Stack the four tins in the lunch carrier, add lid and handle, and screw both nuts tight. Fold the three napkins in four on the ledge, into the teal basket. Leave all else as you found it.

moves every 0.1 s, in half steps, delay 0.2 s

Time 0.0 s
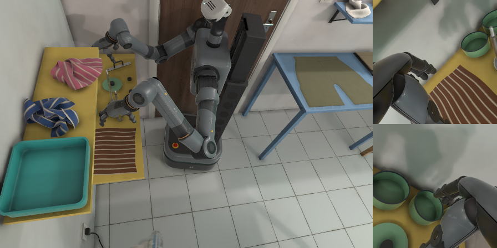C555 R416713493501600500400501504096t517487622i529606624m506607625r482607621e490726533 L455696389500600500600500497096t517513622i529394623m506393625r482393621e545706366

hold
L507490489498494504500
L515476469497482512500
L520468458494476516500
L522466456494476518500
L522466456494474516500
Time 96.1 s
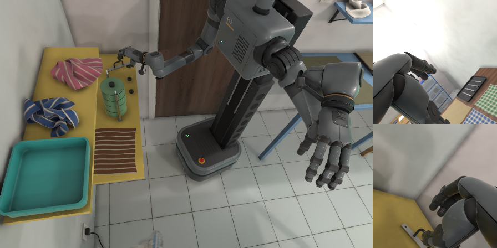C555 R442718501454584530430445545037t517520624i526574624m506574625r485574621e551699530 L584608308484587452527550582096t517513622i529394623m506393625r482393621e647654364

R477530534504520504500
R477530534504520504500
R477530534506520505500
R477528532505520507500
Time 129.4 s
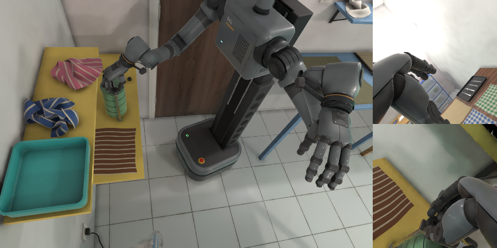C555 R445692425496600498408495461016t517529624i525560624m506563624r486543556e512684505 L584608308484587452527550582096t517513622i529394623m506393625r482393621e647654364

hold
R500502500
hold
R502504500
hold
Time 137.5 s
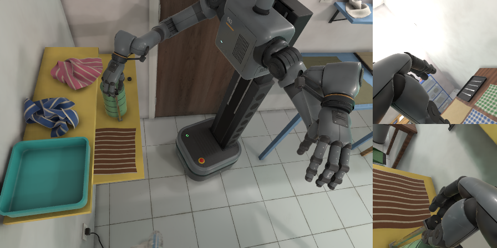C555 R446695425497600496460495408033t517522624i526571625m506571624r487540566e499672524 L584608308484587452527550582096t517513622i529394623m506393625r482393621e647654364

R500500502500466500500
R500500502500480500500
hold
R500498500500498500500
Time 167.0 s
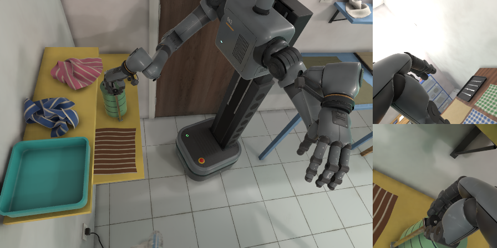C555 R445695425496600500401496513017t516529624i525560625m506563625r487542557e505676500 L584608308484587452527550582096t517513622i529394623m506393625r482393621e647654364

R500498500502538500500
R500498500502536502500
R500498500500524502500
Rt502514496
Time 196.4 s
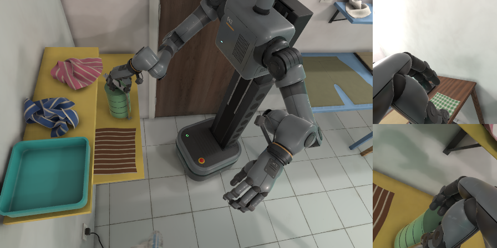C555 R451692427495600501401495509041t516518624i526575624m506575624r487540567e506678503 L545642301452587485540537584041t517480623i526424624m506421625r485423621e637667366

R502500504498476498500t500501500 L442554518513512513500t499507501
R503500506500476500500 L442554520513510513500
R501500506500478500500 L442554522513510513500
R501500506500478500500t497500500 L441552526513510513500
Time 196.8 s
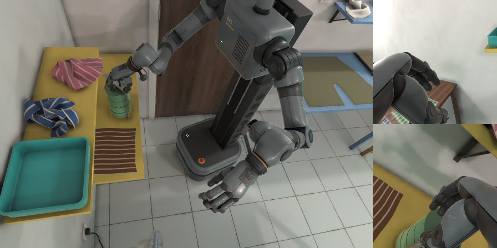C555 R452692427496600499400496491039t519519624i526575624m506575624r487540567e506679508 L531654305443582498544532584043t517483623i526424624m506423625r485423621e632673369

R501502506500476500500 L441552532515510514500
R501502508502476500500t496500500 L440552536515510514500
R499502510502478500500 L442550536515510512500
R499504508500476500500t495500499 L444550541515510512500
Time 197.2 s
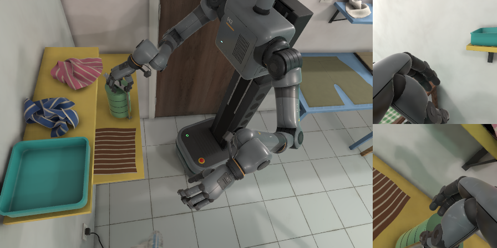C555 R452692427496600499403496475039t519519624i526575624m506575624r487540567e506680513 L518665311436576511548528583043t517483624i526423624m506423625r485423621e626680372

R499504508500476500500 L445550543515510514500
R499506508500476500500t494500499 L445548545515510514500
R499506510500476500500t494500500 L447546547515508512500
R497506508500478500500e495494528 L449544551515508512500
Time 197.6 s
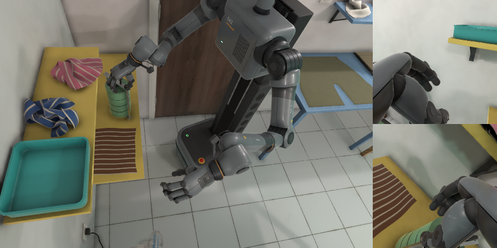C555 R453691428496600498408496460040t518519623i526575624m506575624r487540567e506680516 L508675319431568523551524583043t517483624i526423624m506423625r485423621e622684376

R495508508502478500500 L448544553515510512500
R495508508502476500500 L450544557515510512500
R495508508500476500500t495501500 L452542558515508510500
R493508507500476500500 L454542560515508510500
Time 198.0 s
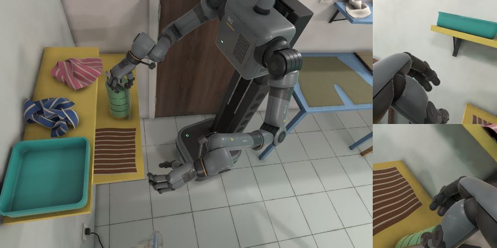C555 R454691428497600498418496444040t517518623i526575624m506575624r487540567e504678521 L495685332427557536555519581043t517483624i526423624m506423625r485423621e616689383

R493504505500476500500 L455540564515508512500
R495502506500476500500t496502500 L459536566515508512500
R497502506500476500500t497502500 L461536566515508510500
R495504506500476500500 L463536569515508510500
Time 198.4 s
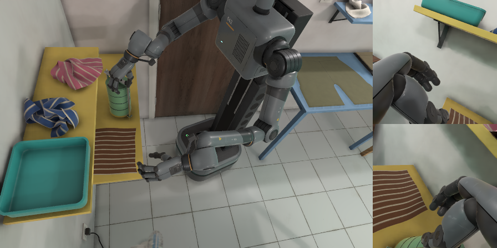C555 R453692428497600497427496432040t516518624i526575624m506575624r487540567e504677524 L487692344425548546558515580043t517483624i526423624m506423625r485423621e612692387

R493504505500478500500 L463534571515508510500
R493504505500478500500 L465532571515508510500
R493506505500476500500 L469530573515508510500
R493508505500476500500t497499499 L472530576515508510500
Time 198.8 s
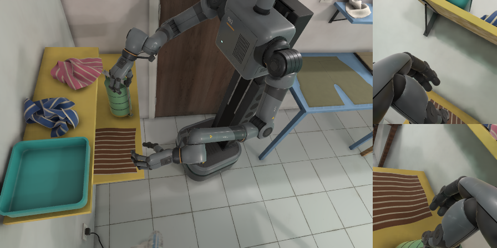C555 R454691428498600497441496419038t517520624i526575624m506575624r487540567e502675527 L478700361425535556563511577043t517483624i526423624m506423625r485423621e608696395

R493508507500476500500 L474530576515510508500
R491508507500476500500t496497500 L474528576515510508500
R491508507500476500500t495495500 L476526576513508507500
R493506505500476500500 L480524578513508507500
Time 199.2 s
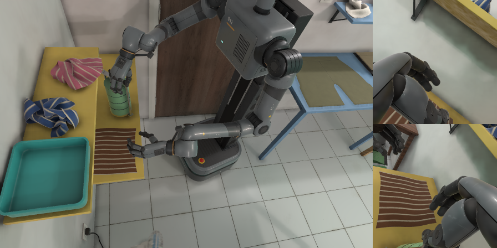C555 R454691428498600496456496410036t518522623i526575624m506575624r487540567e501673528 L473706377427523564567506574043t517483624i526423624m506423625r485423621e607697399

R495504506500476500500t495495500 L486522579515508508500
R495504506500476500500 L488520579515508508500
R494504503498476500500t496495500 L490520577513508507500
R494504503498476500500 L492518580513510507500e499500494
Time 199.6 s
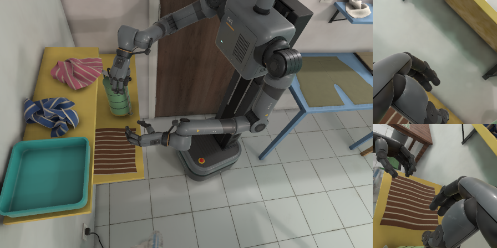C555 R454692429499600496470496405038t516520623i526575624m506575624r487540567e499672529 L470710392429513569570503571043t517483624i526423624m506423625r485423621e606698402

R493506505500478500500t497495500 L494518580515510508500e499500494
R493508505500482500500 L496514562512508505500e496502504
R493508505500490498500 L497506532506504503500e497502506
hold
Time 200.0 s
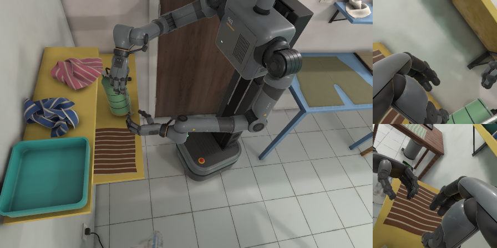C555 R454691428499600495488495401040t516518623i526575624m506575624r487540567e497669529 L468713410434501575575500566043t517483624i526423624m506423625r485423621e605699404

L498502500
Rt497496501
Rt497497501
R493510505
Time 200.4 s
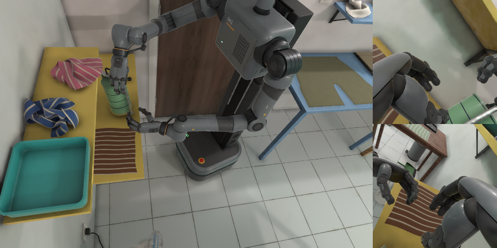C555 R454691429500600496489496401040t516518623i526575624m506575624r487540567e497669528 L468713411434500575575500566043t517483624i526423624m506423625r485423621e605699404

hold
Rt497496500 L496502502
hold
L496502502
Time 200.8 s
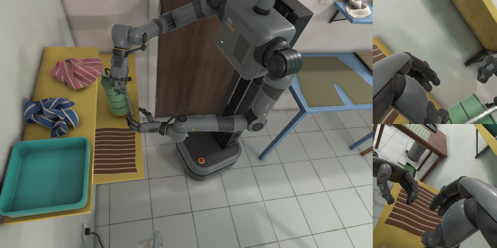C555 R454691429500600496489496401039t517520624i526575624m506575624r487540567e497669528 L468713411434500575575500566043t517483624i526423624m506423625r485423621e605699404

Rt497495499
hold
hold
Rt497495500
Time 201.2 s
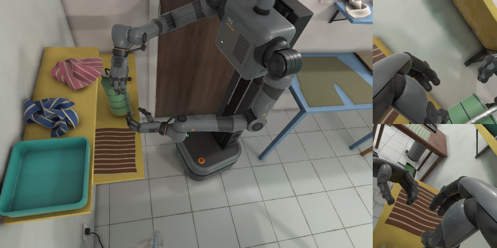C555 R454691429500600496489496401039t517519624i526575624m506575624r487540567e497669528 L468713411434500575575500566043t517483624i526423624m506423625r485423621e604699404

Rt497496500
hold
R494508503
R498504502
R502500500t497497500
R504498498t497498500 L498500502
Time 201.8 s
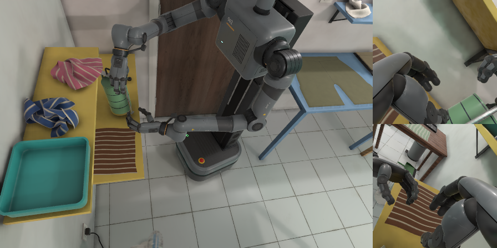C555 R454691429500600496489496401041t517518623i526575624m506575624r487540567e497669528 L468713411434500575575500566043t517483624i526423624m506423625r485423621e604699404

R504498498
R506500497
R506502497t498499500 L500500500
R504504496
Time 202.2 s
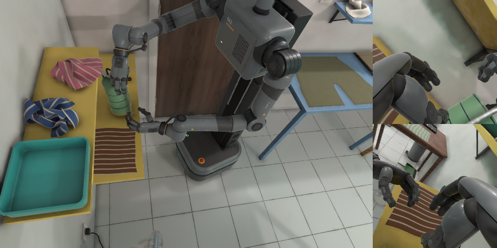C555 R455691428500600496489496401041t516518623i526575624m506575624r487540567e497669528 L468713411434500575575500566043t517483624i526423624m506423625r485423621e604699404

R502504496
R504502496
R504502498
R504502498
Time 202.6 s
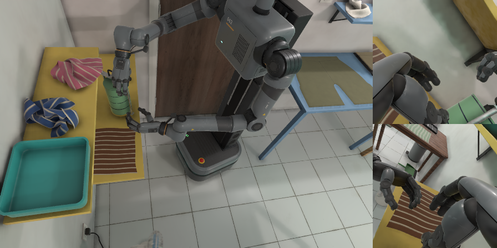C555 R457691427500600495489495401040t516519624i526575624m506575624r487540567e498670528 L468714411434500575575500566043t517483624i526423624m506423625r485423621e604699404

R504504498
R507504495t501499500
R509504495
R509504495t503501500
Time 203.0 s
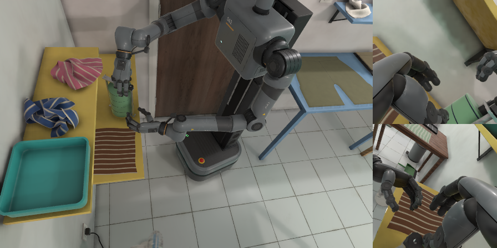C555 R458691426500600495489495401041t513517623i526575624m506575624r487540567e498670527 L468714412434500575575500566043t517483624i526423624m506423625r485423621e604699404

R509506495t503501500
R509506493t504502500
R509508493t504502501
R509508493
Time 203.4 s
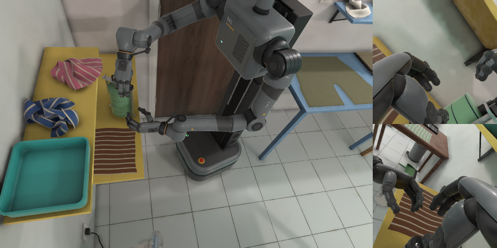C555 R459691425499600496489496401041t515517623i526575624m506575624r487540567e498670527 L468714412434500575575500566043t517483624i526423624m506423625r485423621e604699404

R511510493t504503501
R511510493
R511512493t505504500
R511512491t505505500
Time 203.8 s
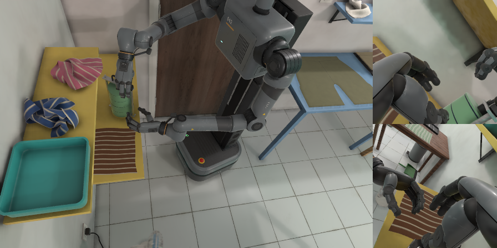C555 R460691424499600496489496401042t515516624i526575624m506575624r487540567e498670526 L468714412434500575575500566043t517483624i526423624m506423625r485423621e604699404

R511514491
R509514493t505505499
R509516493
R511516493t505503500
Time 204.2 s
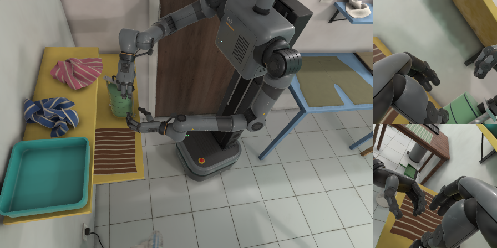C555 R462691423499600496490496401039t516519624i526575624m506575624r487540567e498671526 L468713412434500575575500566043t517483624i526423624m506423625r485423621e604699404

R511516493
Rt503500501
Rt502498500
Rt502497501
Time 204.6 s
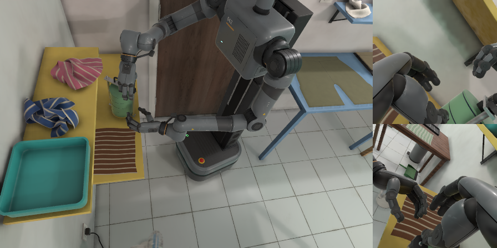C555 R463692422499600496490496401035t519523623i526575624m506575624r487540567e498671525 L468713412434500575575500566043t517483624i526423624m506423625r485423621e604699404

Rt501497501
Rt501497501
Rt501497501
hold
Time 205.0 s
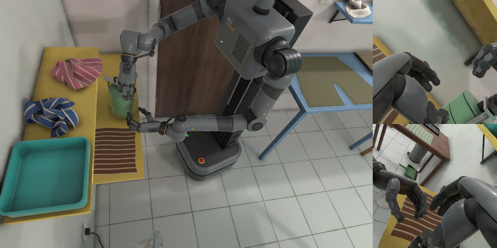C555 R463691422499600496490496401038t518520624i526575624m506575624r487540567e498671525 L468713412434500575575500566043t517483624i526423624m506423625r485423621e604699404

hold
Rt501500500
hold
hold
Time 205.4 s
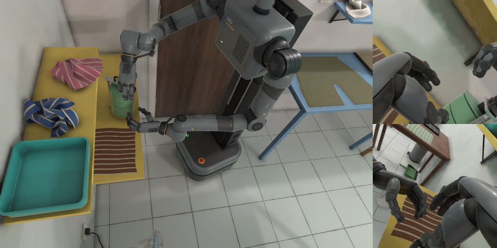C555 R463691422499600496490496401041t517517624i526575624m506575624r487540567e498671525 L468713412434500575575500566043t517483624i526423624m506423625r485423621e604699404

hold
R500514498t503503500
R500510498
R500508496
R500504496t503504500
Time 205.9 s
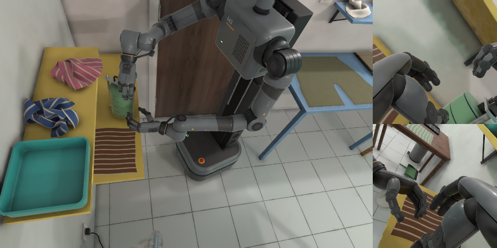C555 R463691422500600496489496401042t516517624i526575624m506575624r487540567e498671525 L468713412434500575575500566043t517483624i526423624m506423625r485423621e604699404

R500502496t504504500
R500500496t504504500
R500496498t500501500
R498494500t498499500
